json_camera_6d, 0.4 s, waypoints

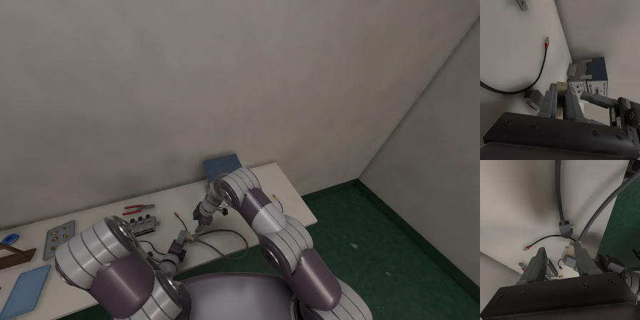R -205 308 798, -46 70 54, 31 70 -64, 52. L -274 357 788, 3 -36 93, 42 -84 -34, 17. Base. Camera 888, 0 -73 -69
{"right": {"position": [-0.205, 0.308, 0.798], "rotation": [0.831, 0.128, 0.541, 0.312, 0.699, -0.644], "gripper": 0.052}, "left": {"position": [-0.274, 0.357, 0.788], "rotation": [-0.907, -0.402, -0.123, 0.419, -0.841, -0.344], "gripper": 0.017}, "base": [0.000, 0.000, 0.000]}

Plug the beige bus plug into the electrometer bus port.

{"right": {"position": [-0.220, 0.329, 0.827], "rotation": [0.858, 0.155, 0.490, 0.298, 0.626, -0.720], "gripper": 0.052}, "left": {"position": [-0.274, 0.357, 0.788], "rotation": [-0.908, -0.401, -0.123, 0.418, -0.840, -0.345], "gripper": 0.000}, "base": [0.000, -0.001, 0.000]}
